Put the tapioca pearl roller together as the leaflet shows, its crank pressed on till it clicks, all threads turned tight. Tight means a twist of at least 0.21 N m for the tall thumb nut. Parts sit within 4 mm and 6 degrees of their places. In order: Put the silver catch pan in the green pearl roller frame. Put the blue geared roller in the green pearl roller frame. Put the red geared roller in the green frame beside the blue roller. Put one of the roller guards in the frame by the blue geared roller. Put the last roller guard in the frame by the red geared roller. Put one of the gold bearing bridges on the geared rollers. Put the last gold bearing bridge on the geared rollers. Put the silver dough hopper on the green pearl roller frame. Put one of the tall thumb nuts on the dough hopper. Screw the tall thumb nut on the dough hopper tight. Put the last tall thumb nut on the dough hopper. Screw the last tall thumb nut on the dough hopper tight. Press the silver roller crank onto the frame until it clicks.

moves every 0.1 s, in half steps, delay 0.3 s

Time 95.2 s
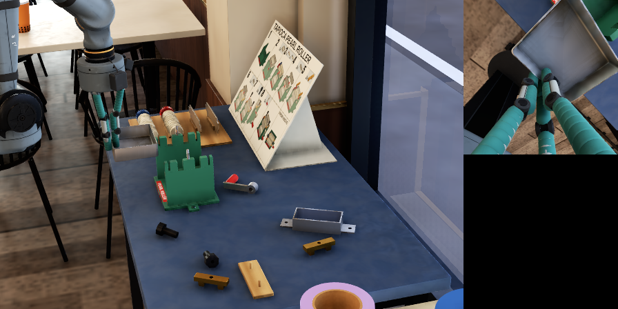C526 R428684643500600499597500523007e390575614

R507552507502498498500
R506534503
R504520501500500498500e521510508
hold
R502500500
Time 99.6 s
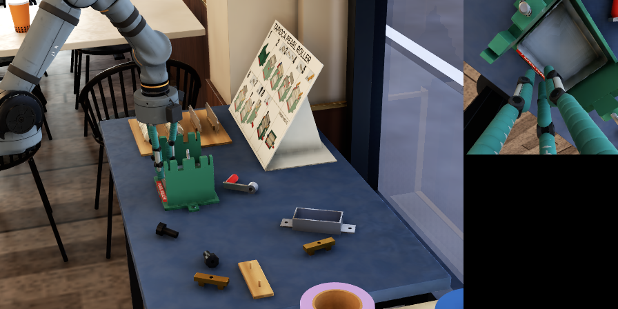C526 R456703655501600500597499524019e422589633

R491424539499444496540
R486442558497424493540
R481458574495414491540
R476474587495408491540
R473484595494408491539
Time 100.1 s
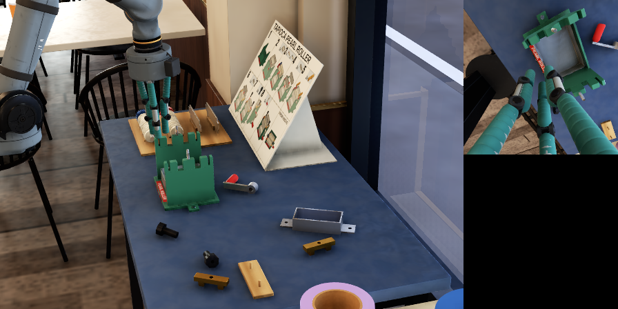C526 R454680661504600501584496555021e410581627

R472492599494408491500
R472498601494410489500
R474502601492410488500
R474506601490410488500
R472510603488410488500
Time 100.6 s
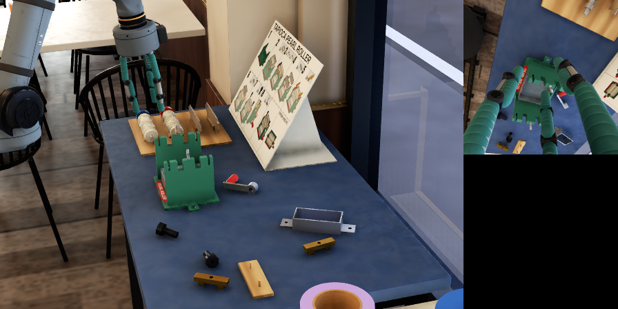C526 R448674686512599502511496599060e405582638

R474516601486410487500
R474522599486410485500
R477532595486410485500
R478540592484410487500
R483552584482416487500
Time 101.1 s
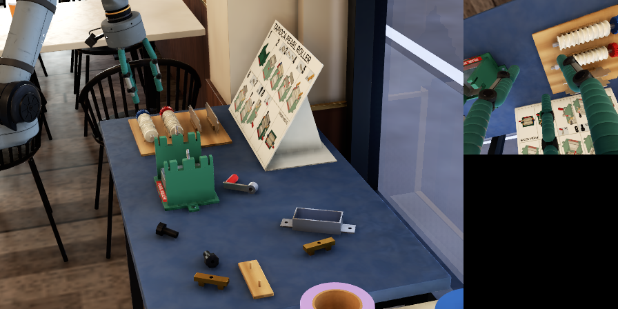C526 R441677714520598504432511572070e402589657

R489564571484422487500
R495566554486434487500
R500562535490450490500
R502550521493466493500
R505532509499482496500
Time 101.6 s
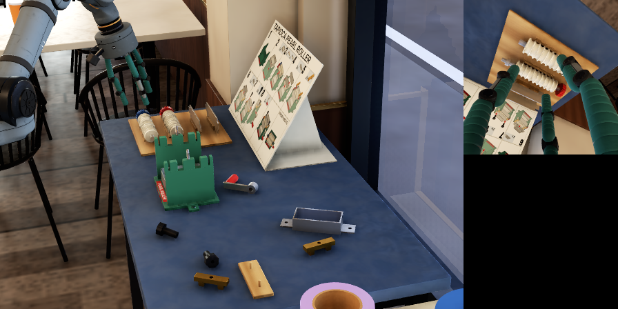C526 R436691736527596506404527499070e398602677

R502516502500492498500
R502506498
hold
hold
hold
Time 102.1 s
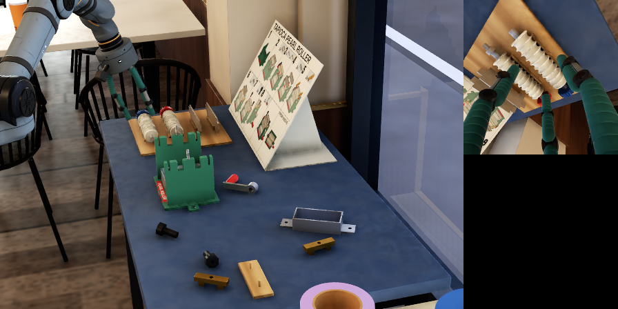C526 R436701740530595508408531475070e397609683

R503506496
R507514495500502500500
R513524496
R514530499498502500500
R512532500
R510530502
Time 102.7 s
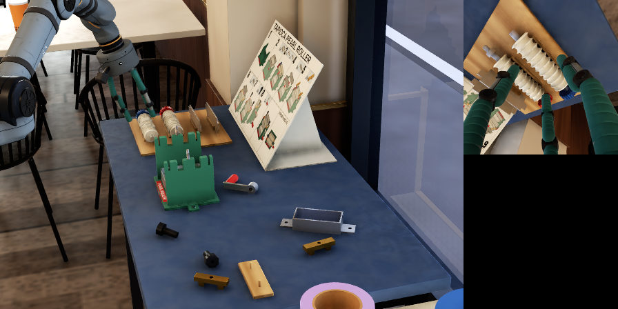C526 R437702740530595508408531476070e398609683

R508522501502500500500
R506514501
R502510500
R502506500500500500500
R500504500
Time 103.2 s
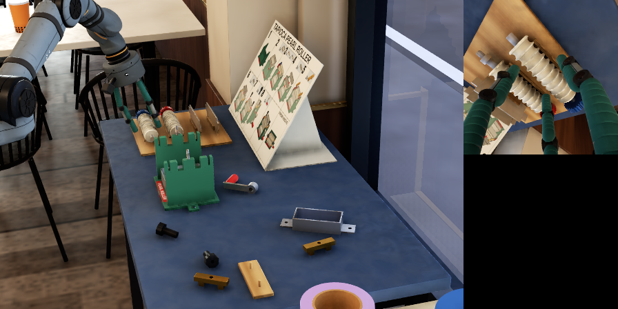C526 R440710740530595507408531477070e400614685

hold
hold
R500500500500500500477
hold
hold
hold
